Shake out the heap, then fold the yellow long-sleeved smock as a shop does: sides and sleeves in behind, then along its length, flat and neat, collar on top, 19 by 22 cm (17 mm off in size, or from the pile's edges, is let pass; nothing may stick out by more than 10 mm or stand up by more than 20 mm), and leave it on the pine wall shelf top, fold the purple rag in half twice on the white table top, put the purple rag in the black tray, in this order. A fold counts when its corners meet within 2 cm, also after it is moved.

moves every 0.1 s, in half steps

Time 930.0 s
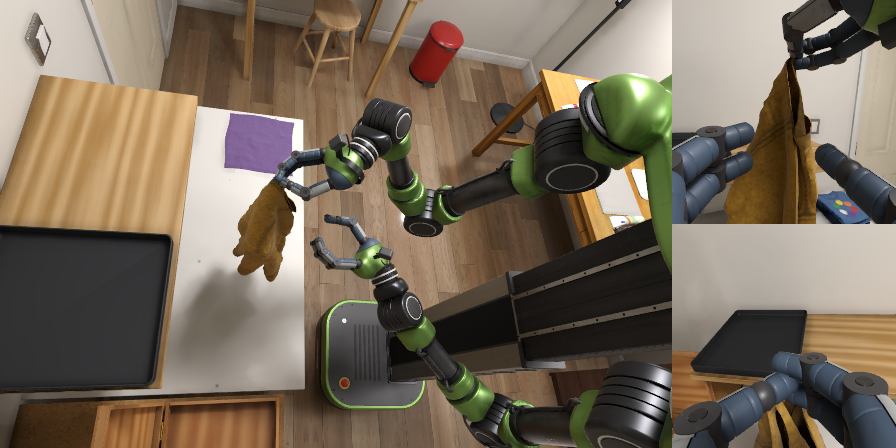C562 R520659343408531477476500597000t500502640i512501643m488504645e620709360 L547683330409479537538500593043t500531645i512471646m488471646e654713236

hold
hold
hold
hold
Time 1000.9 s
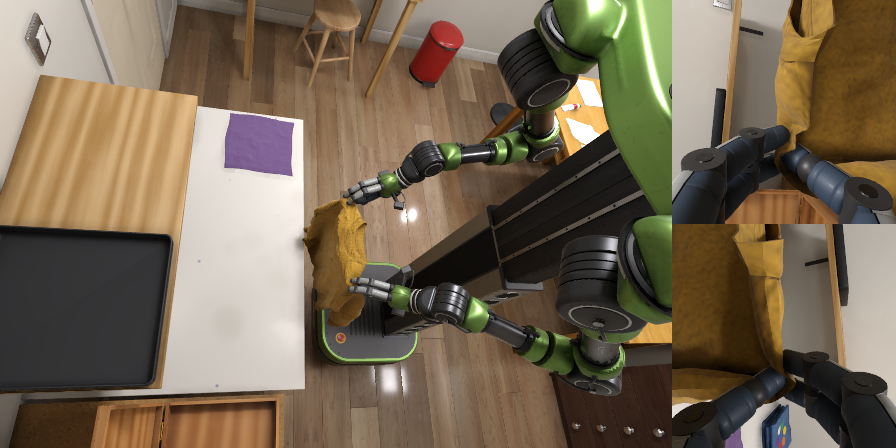C562 R577734377411530466468405499000t500493645i512504647m488504647e703688417 L579734315409530528532595501000t500505646i512495647m488494647e702688266

R523556502502500485500 L525556501500500484500
R517556502501500481500 L517556502501500481500
R510556499502500477500 L511556501500500479500
R506556500501500475500 L506556500500500477500
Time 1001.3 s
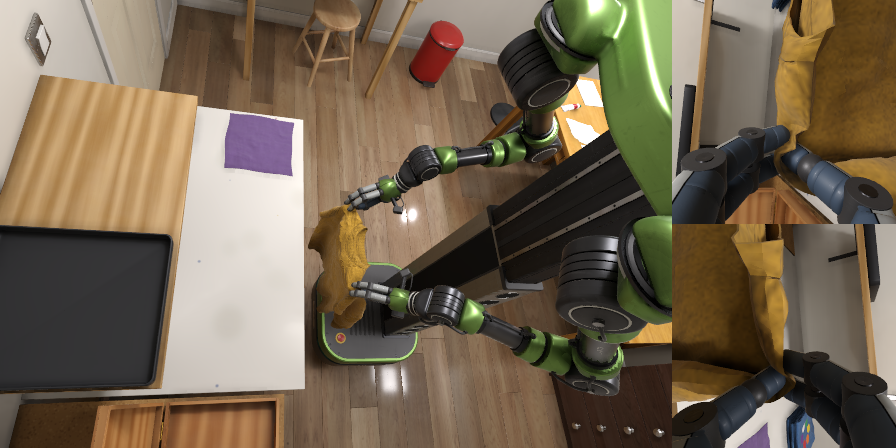C562 R580743377415540466458409499000t500493645i512504647m488504647e702688417 L582743315412540528542591502000t500505646i512495647m488494647e701689266

R504554501501500475500 L504554501499500475500
R502550501500500477500 L502550499500500477500
R502544499501500481500 L502544499500500479500
R500536500500500484500 L500536500502500483500
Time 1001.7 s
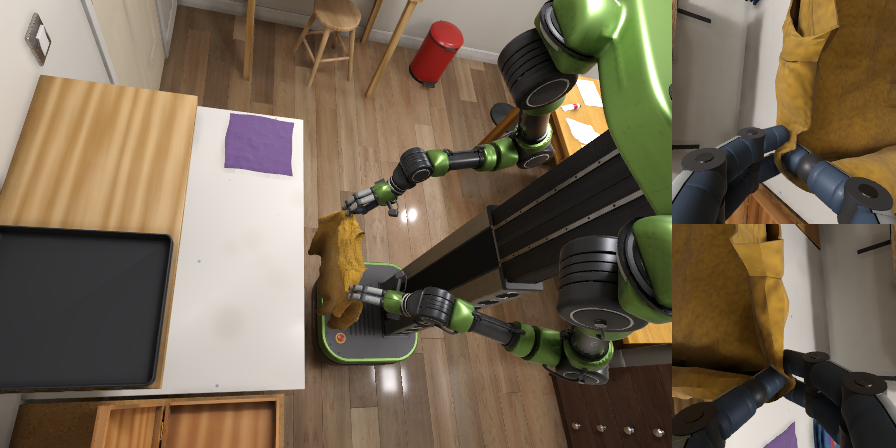C562 R580752377420550467447415498000t500493645i512504647m488504647e699692414 L583752315418550528553585502000t500505646i512495647m488494647e699692271

R500530500501500487500 L500528500500500485500
R500520500501500489500 L500520500501500489500
R500514500 L500514500
hold
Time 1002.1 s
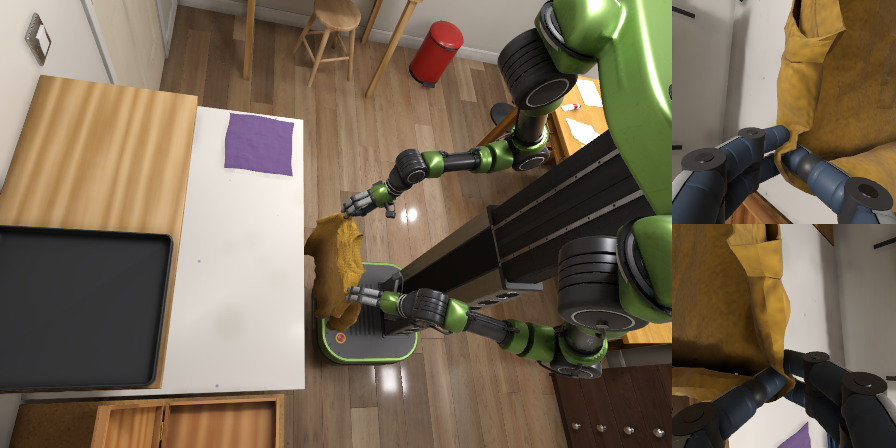C562 R581755377423555467443418498000t500493645i512504647m488504647e696694413 L583755315421554528557582502000t500505646i512495647m488494647e698694274

L500504500499500498500
hold
hold
hold
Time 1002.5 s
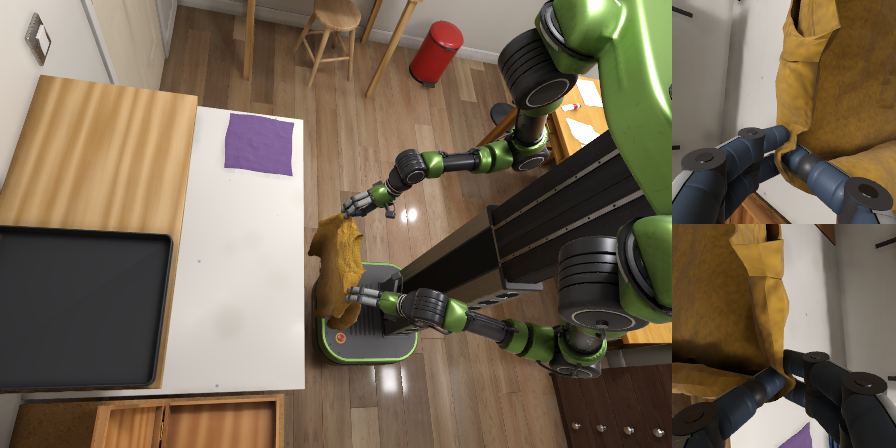C562 R581756377423555467442418498000t500493645i512504647m488504647e696694413 L583756315421555528558582502000t500505646i512495647m488494647e697694274

hold
L498498501
R498500501 L496500499
hold
